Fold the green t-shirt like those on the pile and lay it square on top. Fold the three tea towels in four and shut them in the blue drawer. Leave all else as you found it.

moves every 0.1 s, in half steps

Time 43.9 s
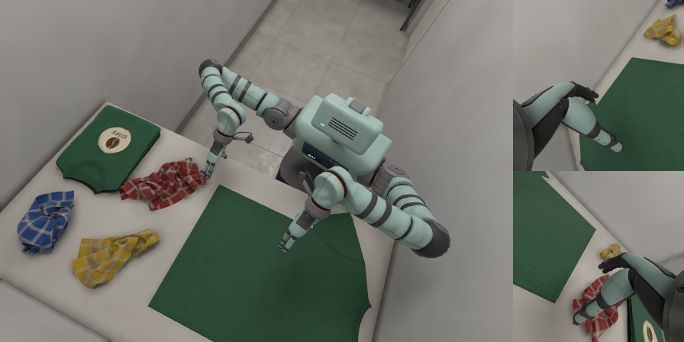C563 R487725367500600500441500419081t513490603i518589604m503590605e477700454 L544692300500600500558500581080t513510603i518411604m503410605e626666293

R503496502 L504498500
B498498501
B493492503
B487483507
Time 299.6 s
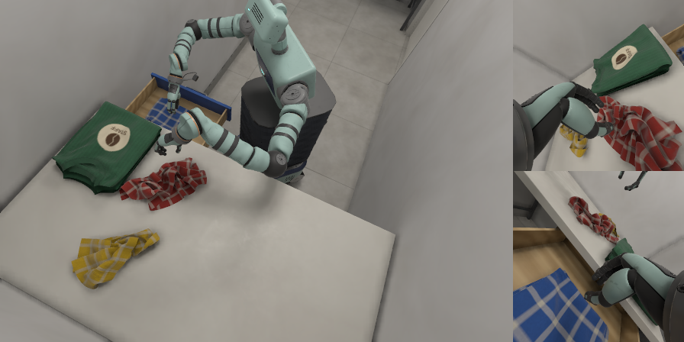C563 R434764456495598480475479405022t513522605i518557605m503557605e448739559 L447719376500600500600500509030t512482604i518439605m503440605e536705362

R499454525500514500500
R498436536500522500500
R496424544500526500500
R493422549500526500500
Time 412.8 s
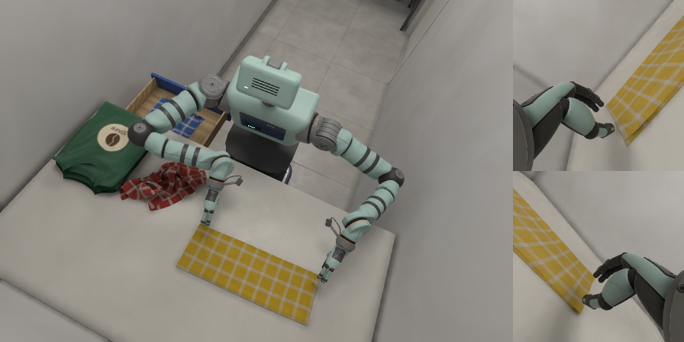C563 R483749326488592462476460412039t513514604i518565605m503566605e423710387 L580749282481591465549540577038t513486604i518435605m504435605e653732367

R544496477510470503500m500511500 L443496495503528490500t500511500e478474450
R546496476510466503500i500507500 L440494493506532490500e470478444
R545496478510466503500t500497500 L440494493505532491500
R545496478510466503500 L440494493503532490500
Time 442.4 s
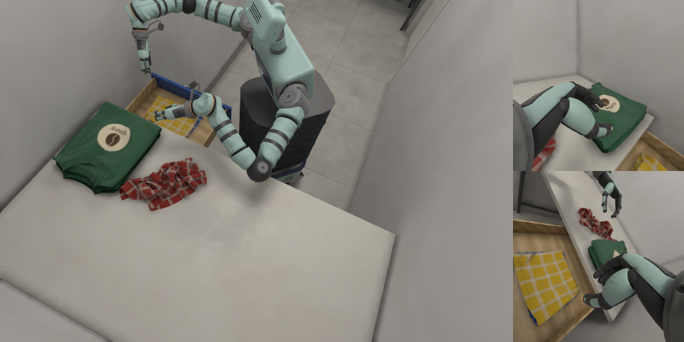C563 R408729483500600500502500400032t513517604i517562605m503562605e444707564 L434722419437558551569511572032t512483604i518438605m503438605e528725365

R498494499500516500500 L537494429526484511500
R499494497500514500500 L536496430526484508500
R499496497500510500500 L527498446519488507500
R500496500499508502500 L517498466511492504500
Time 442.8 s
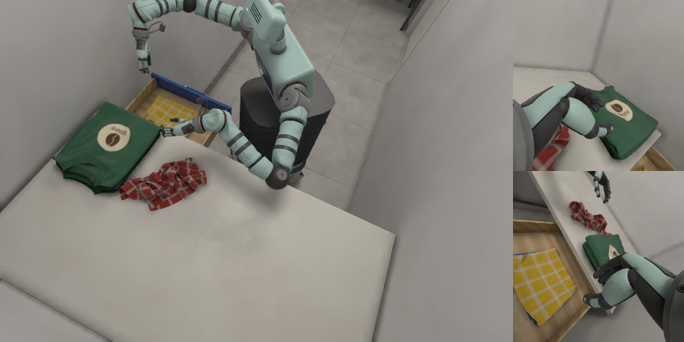C563 R408729482500600500492500400032t513517604i517562605m503562605e444706565 L440721405428544553560502580032t512483604i518438605m503438605e543727360

L509498484505496503500
R501498503500500500500 L504498498502498501500
hold
hold
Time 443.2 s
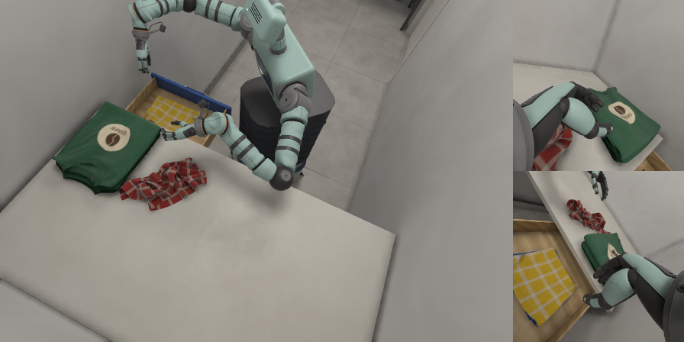C563 R407729482500600500490500400032t513517604i517562605m503562605e444706565 L441721402426542553558500581032t512483604i518438605m503438605e546727359

hold
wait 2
R502496504 L501496503
hold
hold
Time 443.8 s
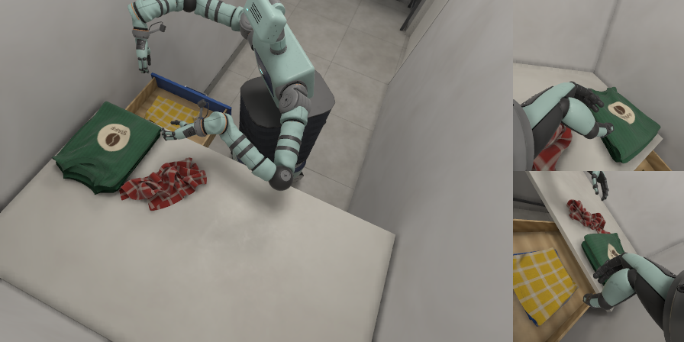C563 R407729482500600500490500400032t513517604i517562605m503562605e444706565 L441721403426542553558500581032t512483604i518438605m503438605e545727359

R502498501
hold
B500501504
B501502515
B503505530
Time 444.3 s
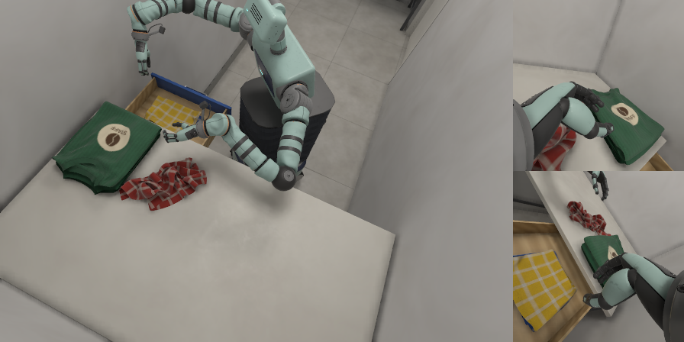C563 R408729477500600499493499400032t513517604i517562605m503562605e443706562 L444721399425542550556500583032t512483604i518438605m503438605e548727359

B504508544
L503500495 B505510556
B505511564
B506512568
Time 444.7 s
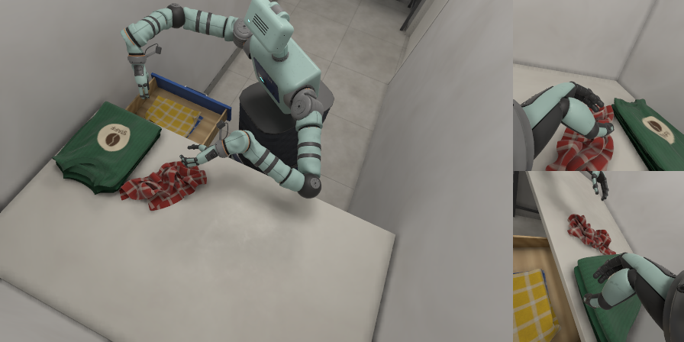C563 R414729444500600500511500401032t513517604i517562605m503562605e434706537 L463721373417542536540500592032t512483604i518438605m503438605e571727353

B506512567
B505511563
B504509555
B503507544
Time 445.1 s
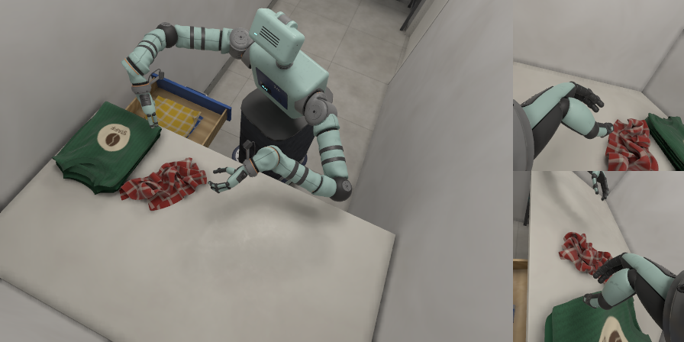C563 R426729412500600500529500404032t513517604i517562605m503562605e428706506 L488721352412542521523500597032t512483604i518438605m503438605e598727352

B502505530
B501502514
B502500510
B504499521
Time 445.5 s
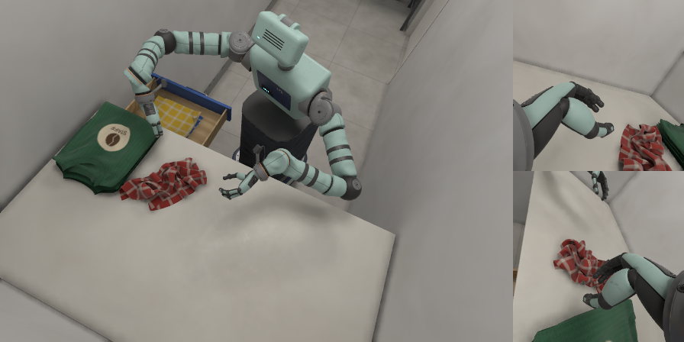C563 R430729404500600500534500406032t513517604i517562605m503562605e428706496 L495721347411542516517500598032t512483604i518438605m503438605e607727353

B506498538
B509498551
B510498560
B511498563
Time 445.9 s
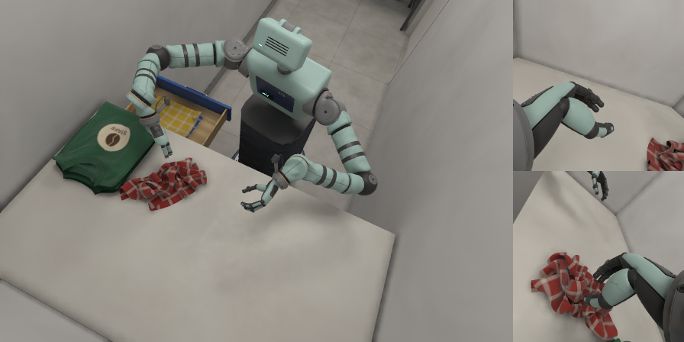C563 R442729380500600500549500413032t513517604i517562605m503562605e425706473 L516721335409542501501500600032t512483604i518438605m503438605e623727358

B510497561
B509498553
B507498541
B504499525
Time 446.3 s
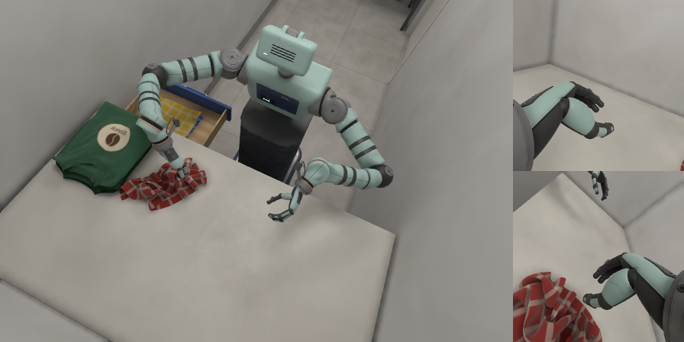C563 R456729362500600500561500421032t513517604i517562605m503562605e425706449 L535721327410542488486500599032t512483604i518438605m503438605e640727367

hold
hold
hold
hold
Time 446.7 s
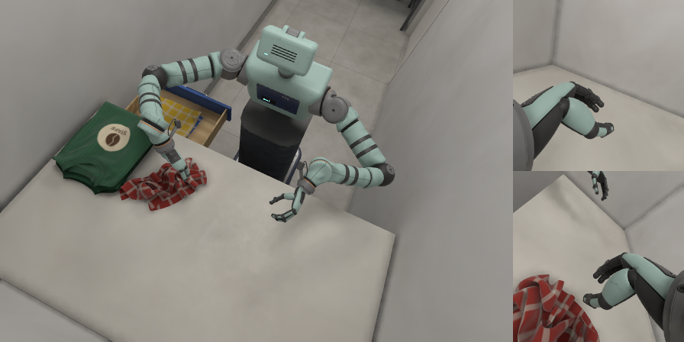C563 R457729361500600500562500421032t513517604i517562605m503562605e426706446 L536721327410542487486500599032t512483604i518438605m503438605e641727368

hold
hold
hold
hold
R486504496
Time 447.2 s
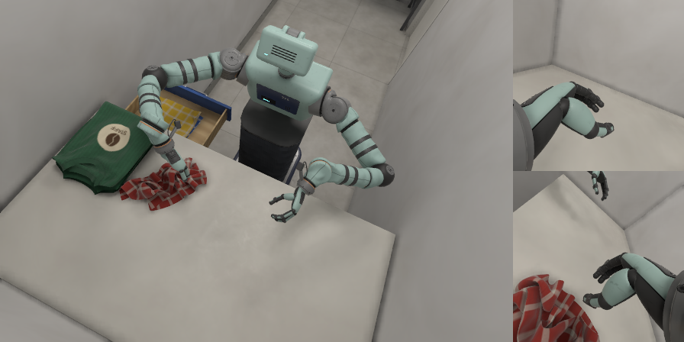C563 R457729361500600500562500421032t513517604i517562605m503562605e426706446 L536721327410542487486500599032t512483604i518438605m503438605e641727368

R471514490500502500500
R458522485
R447526481500502500500
R445526480499504502500
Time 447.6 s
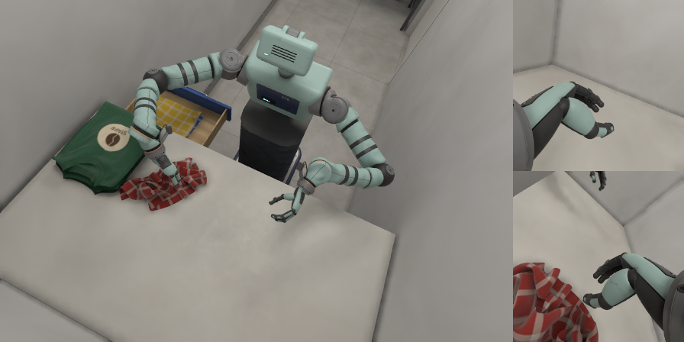C563 R447734357501600500561500421032t513517604i517562605m503562605e426709445 L536721327410542487486500599032t512483604i518438605m503438605e641727368

R445526480499504502500
R445528480499504502500
R447526481
R460518486499502502500
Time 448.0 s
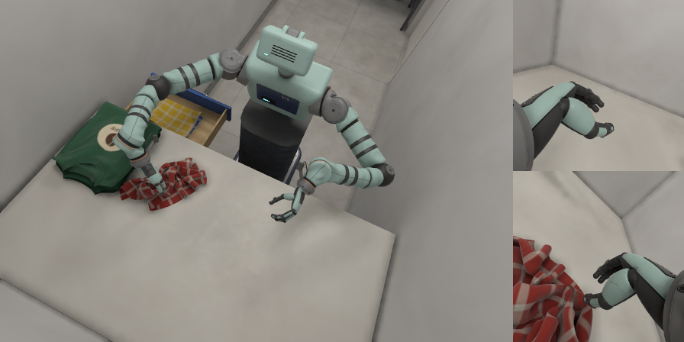C563 R435740353500600500559500419032t513517604i517562605m503562605e429712441 L536721327410542487486500599032t512483604i518438605m503438605e641727368

R475510490499502502500
R488502497
hold
hold
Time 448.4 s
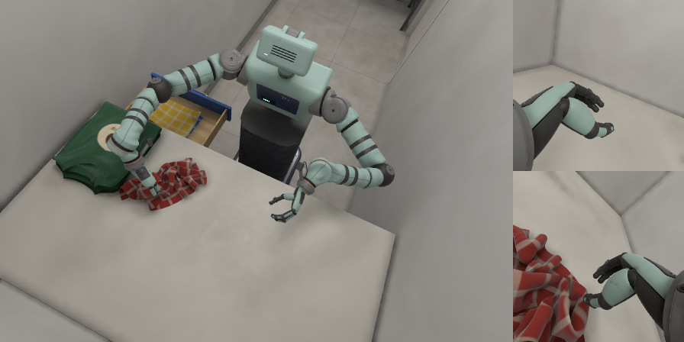C563 R431742351500600500558500419032t513517604i517562605m503562605e430713439 L536721327410542487486500599032t512483604i518438605m503438605e641727368

hold
R502506501t500502500i500498500m500498500
R502516501t501507499i500496499
R502524501t500502500i500498500
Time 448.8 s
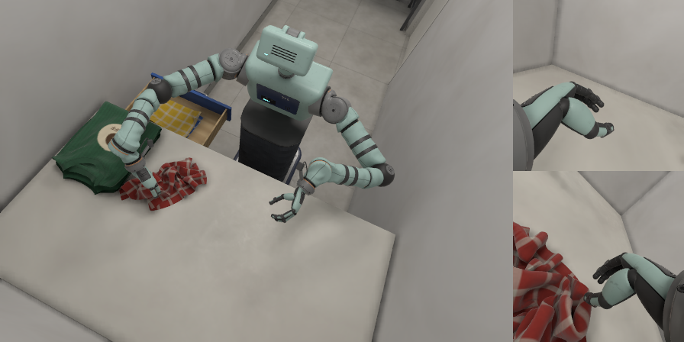C563 R431745351500600500558500419026t513521604i517559605m503560605e430714439 L536721327410542487486500599032t512483604i518438605m503438605e641727368

R502530501t500508498i500495499m500497499
R502532501t501517495i500489497m500494498
R503530499t500498501i500501501m500500501
R502524501m500502501
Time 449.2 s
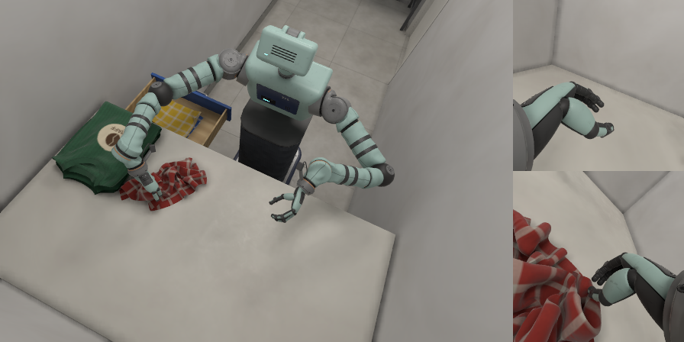C563 R432753350500600500558500419016t513527603i518555605m503557605e430718439 L536721327410542487486500599032t512483604i518438605m503438605e641727368

R502514501
hold
R501500503
hold
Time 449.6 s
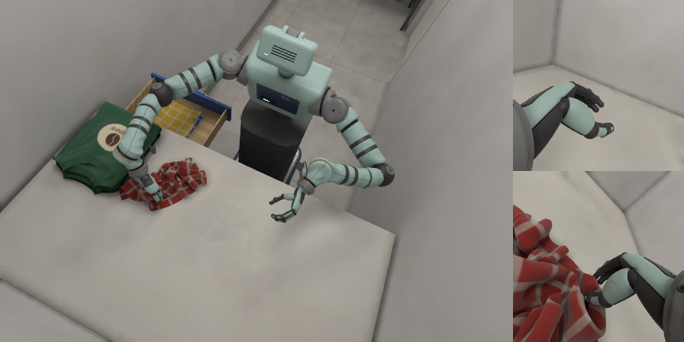C563 R431754350500600500558500419027t513520605i517559606m503559605e430719439 L536721327410542487486500599032t512483604i518438605m503438605e641727368

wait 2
Rt500504500i500495500m500497500
Rt500507500i500493500m500495500
Ri500493500m500495500
Rt500506500i500493500m500495500
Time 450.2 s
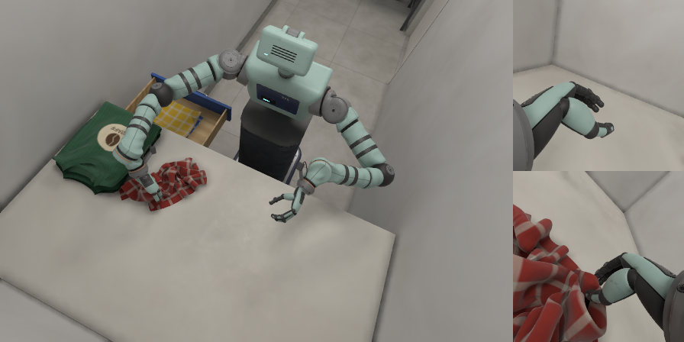C563 R431754350500600500558500419016t513525605i517553606m503555605e430719439 L536721327410542487486500599032t512483604i518438605m503438605e641727368

Rt500505500i500493500m500495500
Rt500505500i500493499m500495500
Rt500505500i500492499m500495500
Rt500506500i500493499m500495500
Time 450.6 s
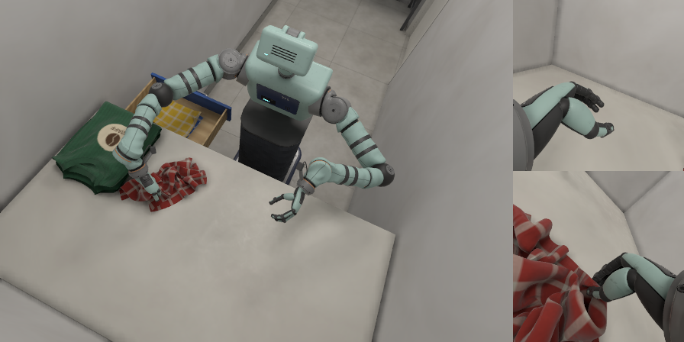C563 R431754350500600500558500419004t513531605i518545606m503549605e430719439 L536721327410542487486500599032t512483604i518438605m503438605e641727368

Rt500506500m500495500
Rt500507500i500494499m500495500
Rt500508499m500494500
Rt500507499m500494500
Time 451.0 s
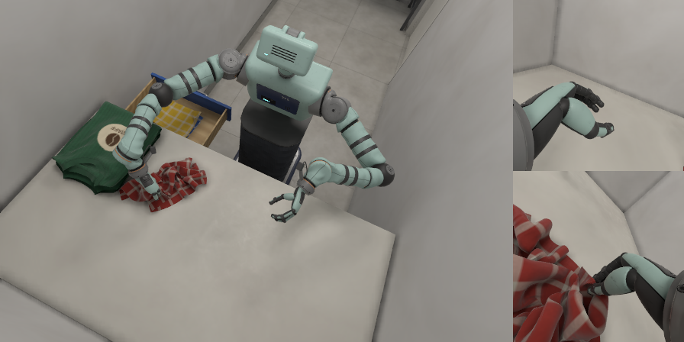C563 R431754350500600500558500419000t512533606i518543606m503544606e430719439 L536721327410542487486500599032t512483604i518438605m503438605e641727368

Rt501504498i499499499m500494499
Rt502522492i498490496m501495496
Rt505536483i497481490m501490493
Rt507545474i497474485m501487491
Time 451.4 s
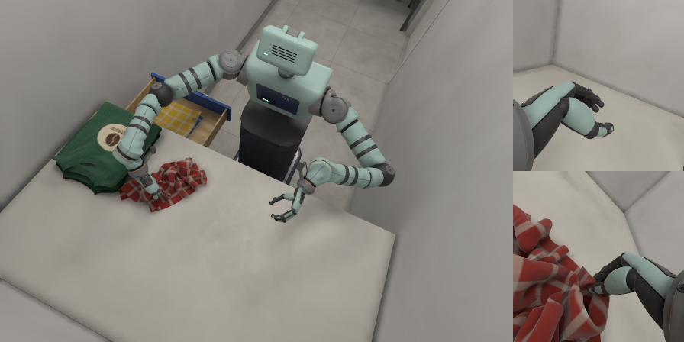C563 R431754350500600500558500419000t512535606i518543606m504543606e430719439 L536721327410542487486500599032t512483604i518438605m503438605e641727368

hold
hold
hold
hold
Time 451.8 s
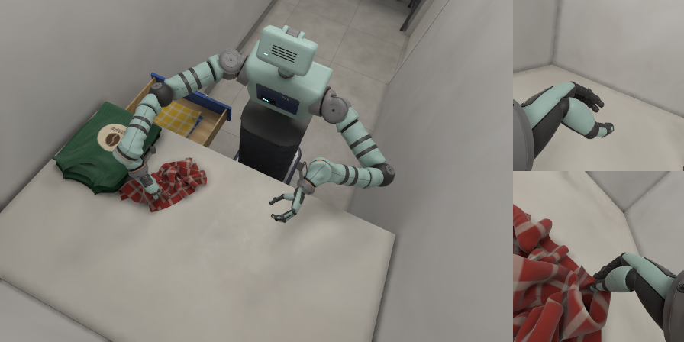C563 R431754350500600500558500419000t512538605i518544606m504543606e430719439 L536721327410542487486500599032t512483604i518438605m503438605e641727368

R505482503498502499500
R507468504
R509456505498504496500
R510446503498504496500
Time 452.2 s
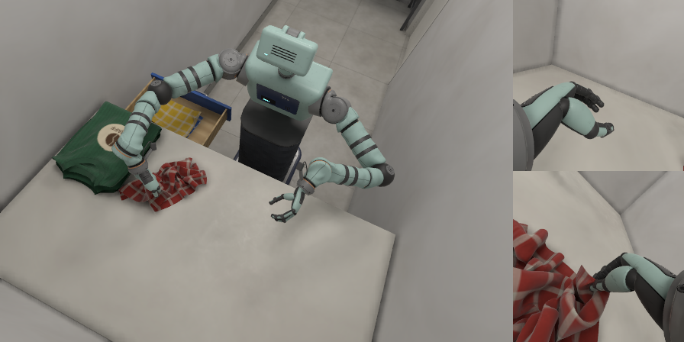C563 R433747350501600498556498417000t512538605i518544606m504543606e429717440 L536721327410542487486500599032t512483604i518438605m503438605e641727368

R510442503497504498500
R511446504495504497500
R510458503497504498500
R505472503498502499500
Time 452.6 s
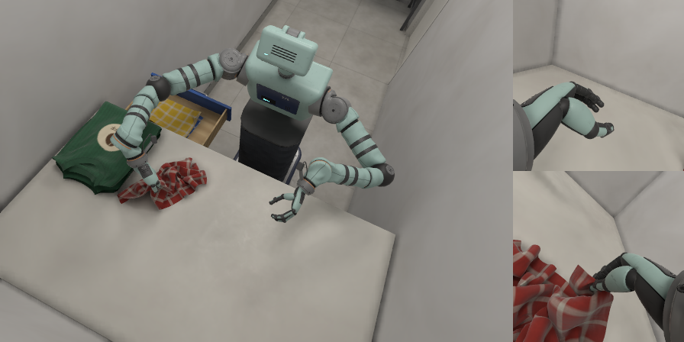C563 R435738350502600496554495416000t512538605i518544606m504543606e428712441 L536721327410542487486500599032t512483604i518438605m503438605e641727368

R503486502
hold
R501496503
hold
hold
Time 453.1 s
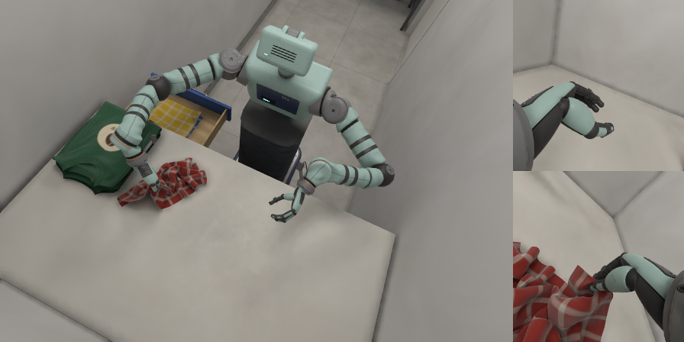C563 R435737350503600496554495416000t512538605i518544606m504543606e428712441 L536721327410542487486500599032t512483604i518438605m503438605e641727368

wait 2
L501496503498500499500t500499500
R503494502 L497494505494504494500t500497500i500501500m500501500
R504488500500496500500 L492490509487508490500t501492499i500505499m500503499
R504484500500494500500 L490486513481512485500t500498500i500501500m500501500
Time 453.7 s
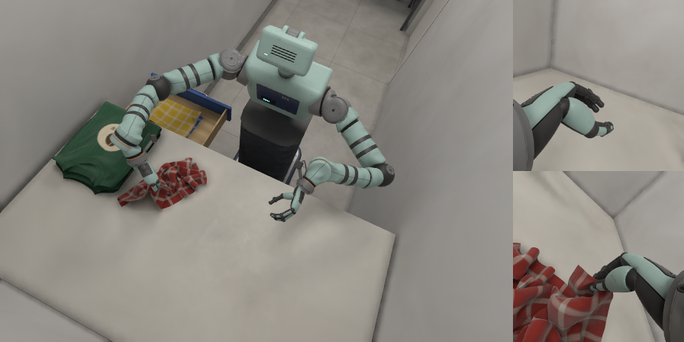C563 R435736350503600496555495417000t512538605i518544606m504543606e429711440 L535720328412545488489505599028t513480604i518440605m503439605e641726368

R506484501500494500500 L488484516476514482500t500502500
R508482502500492500500 L486482517474516481500
R508482502500492500500 L486482517474516478500
R511482502501494503500 L486484517474516478500
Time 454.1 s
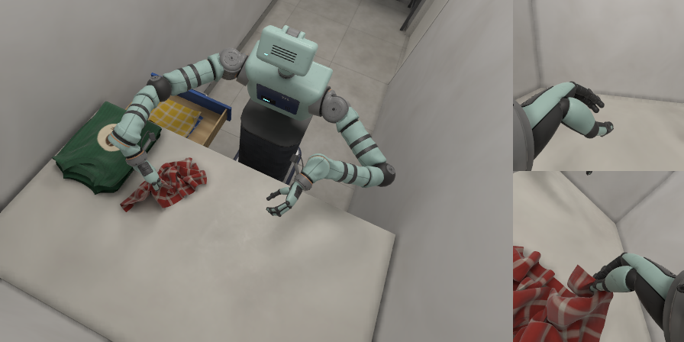C563 R436732350503600496559495420000t512538605i518543606m504543606e430710438 L532718331418556488503525597029t513482604i518440605m503439605e639723366

R512482500501492503500 L483484518474516481500
R512482500500492500500 L482482520474516481500
R512482500500492500500 L482484520474516481500
R513482501500492500500 L482484520474516481500
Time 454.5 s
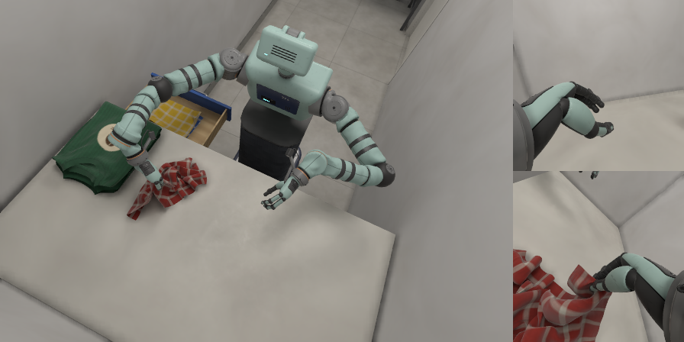C563 R439729349502600497564496423000t512538605i518543606m504543606e432708436 L529715334426565485519542589030t513482604i518440605m503439605e637720364

R513482501500492500500 L479484520475516479500
R513482501502494501500 L479484520475516479500
R515482502502494501500 L479484520474514481500
R515482502500492500500 L479484520474514481500
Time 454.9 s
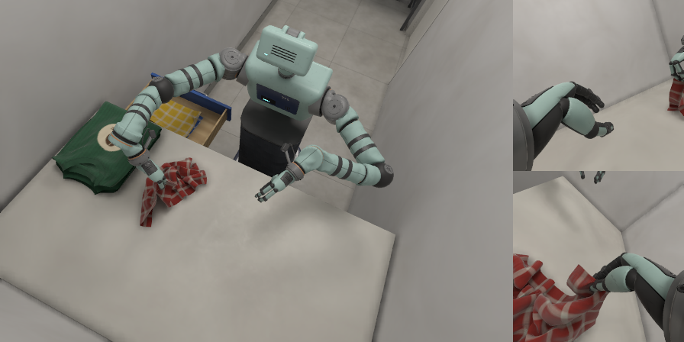C563 R442726349502600498568497427000t512538605i518543606m504543606e434706433 L524713338435573479536554576030t513482604i518440605m503439605e632716362

R516482500500492500500 L478486522474516481500
R516484500500492500500 L478486522475516479500
R516484500500492500500 L478486522475516479500
R518482501499492502500 L477486524474516481500
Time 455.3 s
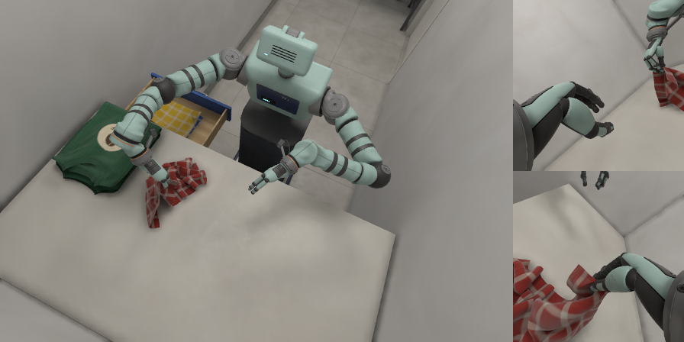C563 R445723348502600498573497431000t512538605i518543606m504543606e436704431 L519711342444578471554560559030t513482604i518440605m503439605e627712360

R518482501499494502500 L477486524474516481500
R518482501502494501500 L476486521475516479500
R518484501502492501500 L476486521475516479500
R519484499500492500500 L475488523474516481500
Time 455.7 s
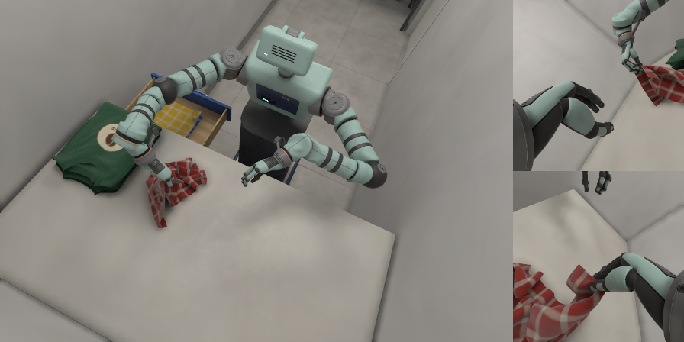C563 R448720348501600499576498435000t512538605i518543606m504543606e438702429 L514708346453579462569560539030t513482604i518440605m503439605e621708358

R519482499500492500500 L474488524474516481500
R519482499500492500500 L474488524474516481500
R521484500500490500500 L474488524474514481500e466478494
R522484501500490500500 L474488524475514479500e465474496
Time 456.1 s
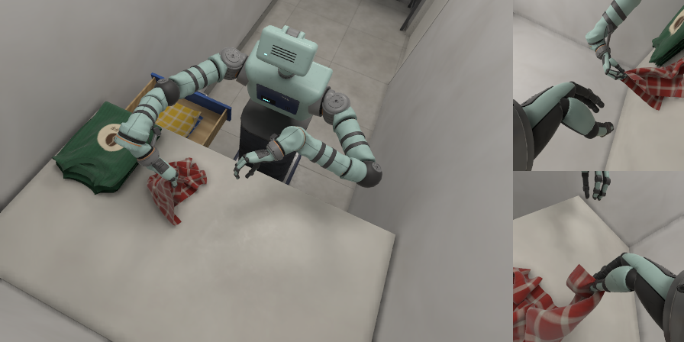C563 R452717347501600499581498441000t512538605i518543606m504543606e441700426 L508706351459577451582555519030t513482604i518440605m503439605e614703356

R522482501499490502500 L472488525475516479500e463476497
R525484501499490502500 L471490527474516481500
R526484499500490500500 L471490527476516482500
R528482500500490500500 L469490526477516480500
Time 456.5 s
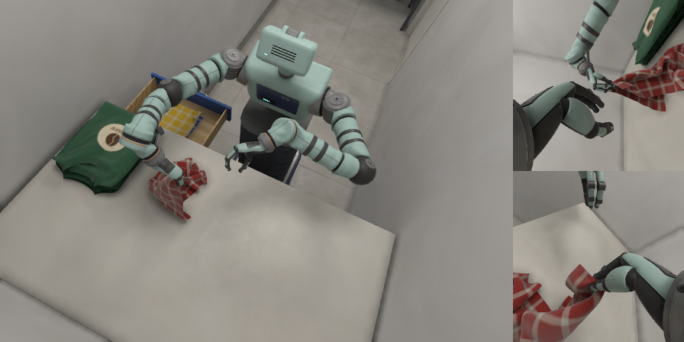C563 R457714346501600499585499447000t512538605i519543606m504543606e444698423 L502704356465573441590543499030t513482604i518440605m503439605e606698356

R530484501500492500500 L469490526475516479500
R530484501500492500500 L468490528474514481500
R530484501502490501500 L468490528474514481500
R531484499502490501500 L468492528474516481500
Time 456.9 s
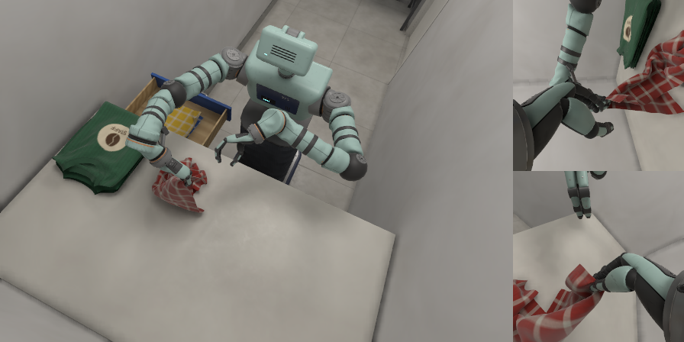C563 R464711346501600500588499453000t512538605i519543606m504543606e448695421 L495703361469566431595526481030t513482604i518440605m503439605e596693357

R532484497499490502500 L468490528474516481500
R533484498499490502500 L465490528475516479500
R531484502500490500500 L465492528474516481500
R524488502 L475494523480512486500
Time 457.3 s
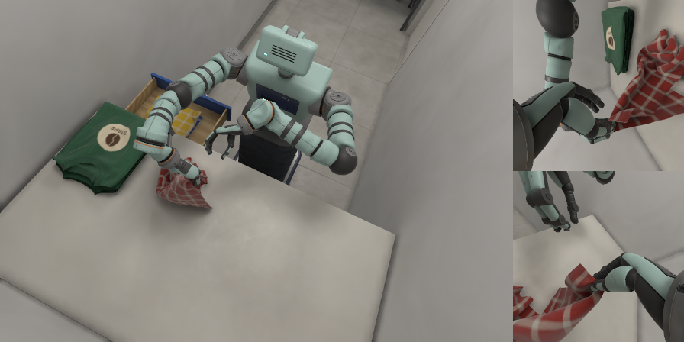C563 R470708344500600500592500460000t512539605i519543606m504543606e453693418 L487701366469556423594506467030t513482604i518440605m503439605e586687359

R518492501500496500500 L485494514487508490500
R512494503 L493496508
hold
hold
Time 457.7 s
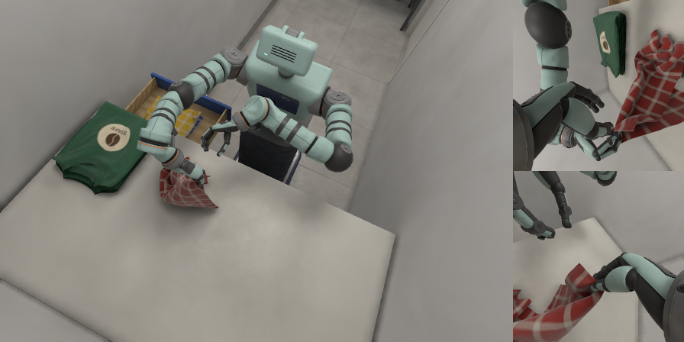C563 R472707344500600500592500462000t512539605i519543606m504543606e455692417 L484701368469553421593500463030t513482604i518440605m503439605e583686361

hold
hold
hold
L503496502
